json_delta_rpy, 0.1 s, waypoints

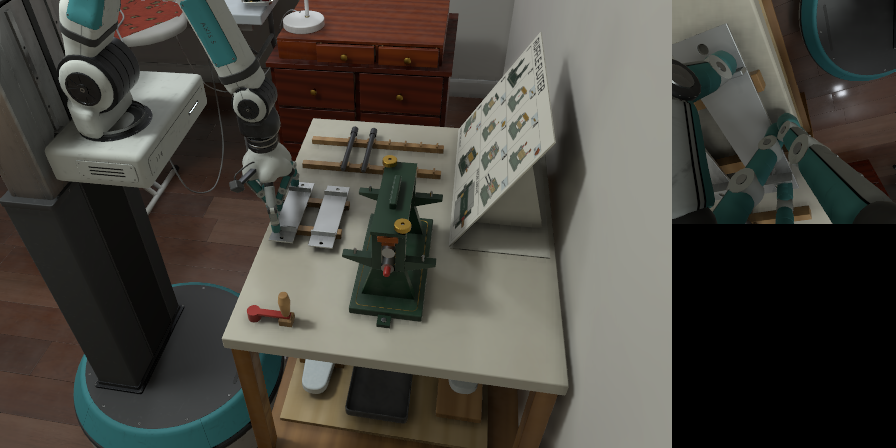R 371 -4 32, 3 0 -100, -30 95 -1, 91, tips 0 -71 146, 5 -3 150, 4 9 150, -46 65 146, -6 0 150. Base. Camera 718 -916 835, -17 72 -67, 98 19 -5

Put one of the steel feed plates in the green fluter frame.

{"arm": {"position": {"x": 2.0, "y": 0.4, "z": 8.0}, "rotation": {"roll": -0.2, "pitch": 0.1, "yaw": -0.2}, "grip": 0.47, "thumb": {"thumb_x": 0.0, "thumb_y": 18.0, "thumb_z": -1.0}, "index": {"index_x": -23.8, "index_y": 9.2, "index_z": -14.9}, "middle": {"middle_x": -13.8, "middle_y": -23.7, "middle_z": -16.5}, "ring": {"ring_x": 14.8, "ring_y": -22.8, "ring_z": 1.9}, "little": {"little_x": 24.7, "little_y": 6.0, "little_z": -14.7}}}
